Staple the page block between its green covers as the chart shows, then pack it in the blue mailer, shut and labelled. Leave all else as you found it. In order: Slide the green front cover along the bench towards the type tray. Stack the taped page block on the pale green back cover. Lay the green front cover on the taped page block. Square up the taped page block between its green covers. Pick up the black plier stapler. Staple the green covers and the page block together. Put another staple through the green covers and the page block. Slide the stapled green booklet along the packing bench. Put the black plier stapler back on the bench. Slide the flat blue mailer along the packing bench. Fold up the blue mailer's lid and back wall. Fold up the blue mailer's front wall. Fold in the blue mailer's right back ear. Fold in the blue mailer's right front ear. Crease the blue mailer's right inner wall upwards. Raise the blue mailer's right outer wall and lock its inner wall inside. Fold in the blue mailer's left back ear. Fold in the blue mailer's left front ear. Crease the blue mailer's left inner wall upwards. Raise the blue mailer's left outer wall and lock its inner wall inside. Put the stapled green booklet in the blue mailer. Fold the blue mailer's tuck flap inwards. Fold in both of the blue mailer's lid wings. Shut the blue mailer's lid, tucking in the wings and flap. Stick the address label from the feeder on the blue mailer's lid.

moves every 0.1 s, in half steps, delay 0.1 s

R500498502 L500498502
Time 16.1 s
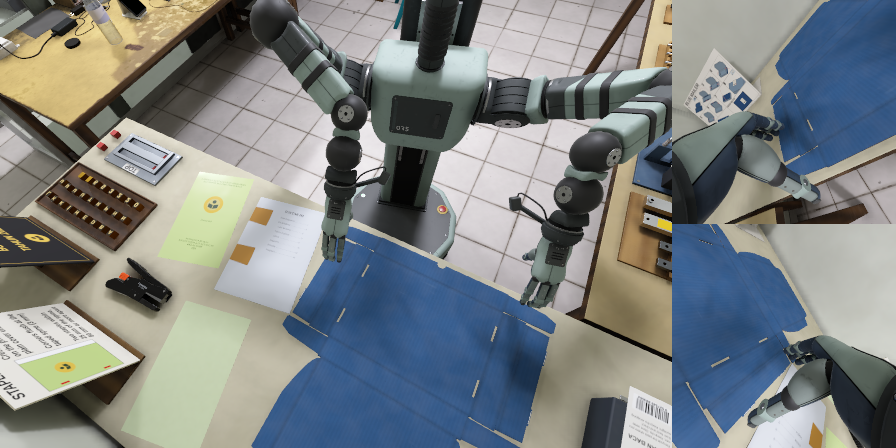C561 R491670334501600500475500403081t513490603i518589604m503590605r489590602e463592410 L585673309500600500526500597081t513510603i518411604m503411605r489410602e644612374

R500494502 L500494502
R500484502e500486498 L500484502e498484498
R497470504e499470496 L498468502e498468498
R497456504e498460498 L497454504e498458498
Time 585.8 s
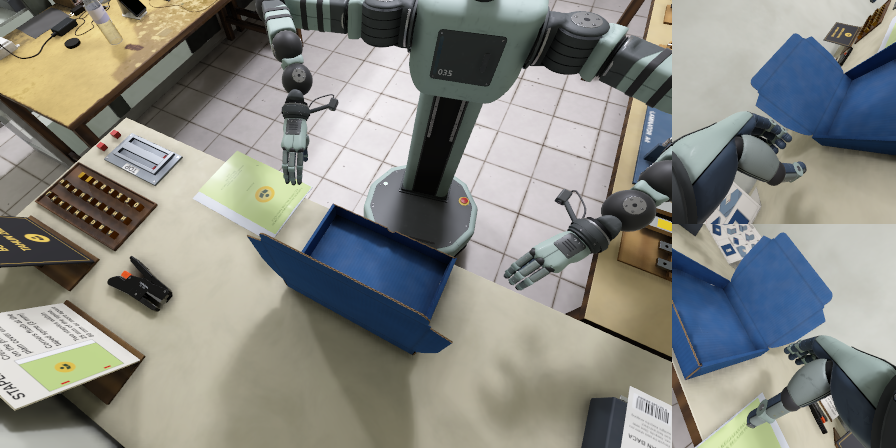C561 R467660377497594465491465407081t513489603i517589604m503589606r490590602e449623483 L573658307458588479578547541032t513483604i518439605m503439605r490438602e669621369

L502498502
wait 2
B499500497
B495499487
B489497470
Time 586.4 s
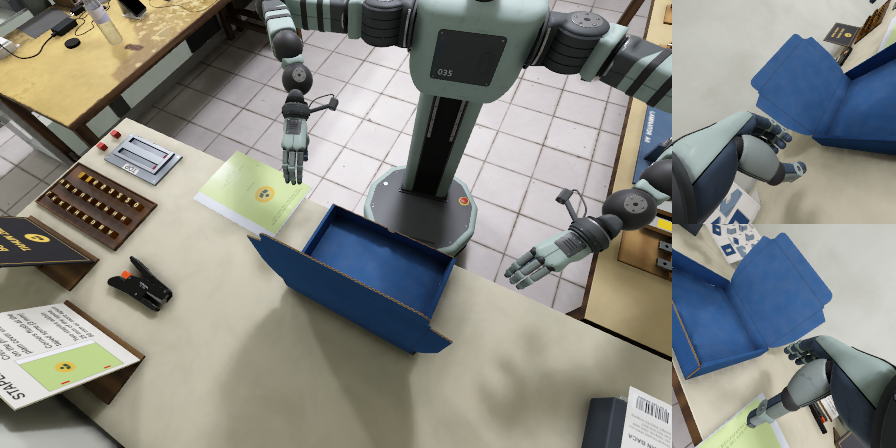C561 R467660377496594465491465407081t513489603i517589604m503589606r490590602e449623484 L573658308458588479578547541032t513483604i518439605m503439605r490438602e669621369

B483495454
B478494442
B476494436
B475494434
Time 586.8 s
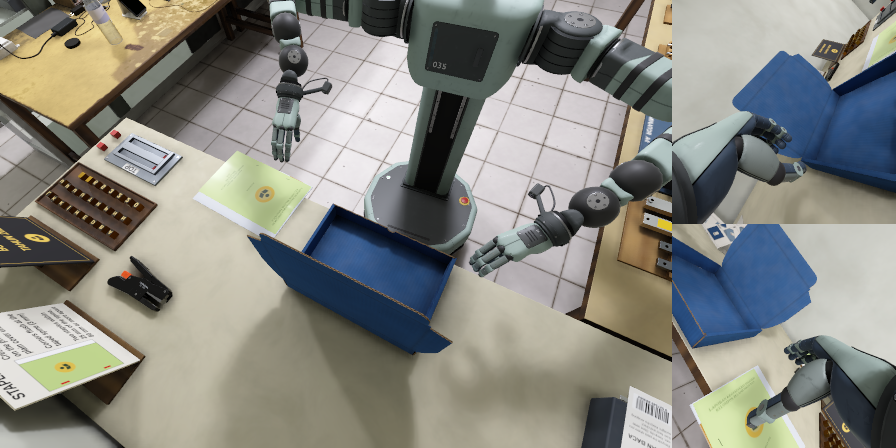C561 R456660403491594466477465409081t513489603i517589604m503589606r490590602e457623515 L552657318455588485583547529032t513483604i518439605m503439605r490438602e654621364

B477495439
B481496449
B487497463
B493498481
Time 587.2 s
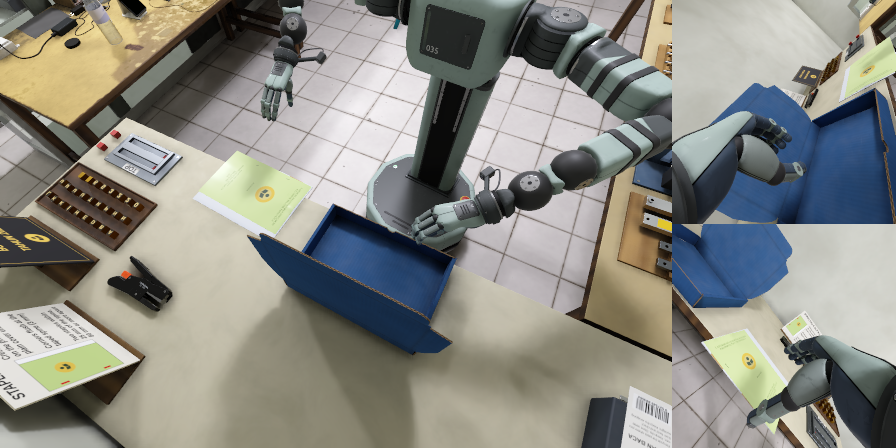C561 R450660431486594468463465414081t513489603i517589604m503589606r490590602e466623537 L531657332454588492587547515032t513483604i518439605m503439605r490438602e641621362

hold
hold
hold
hold
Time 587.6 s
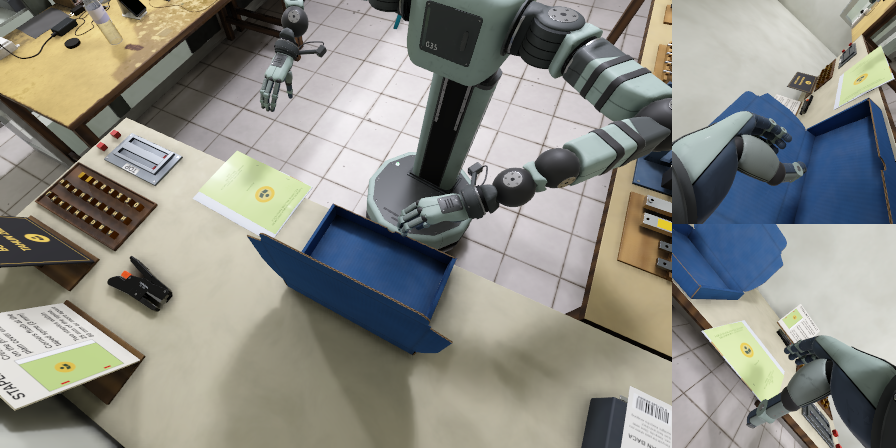C561 R449660436485594469460465415081t513489603i517589604m503589606r490590602e468622542 L527658335453588494587547512032t513483604i518439605m503439605r490438602e638621361

hold
hold
hold
hold
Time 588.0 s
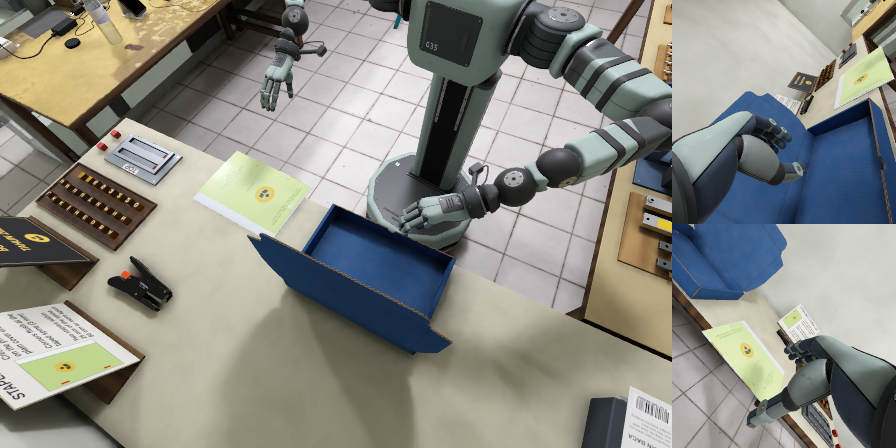C561 R450660436485594468460465415081t513489603i517589604m503589606r490590602e469623542 L527657335453588494587547512032t513483604i518439605m503439605r490438602e638621361

hold
R501500492496498497500
R501502480493496493500
R499504465488492488500
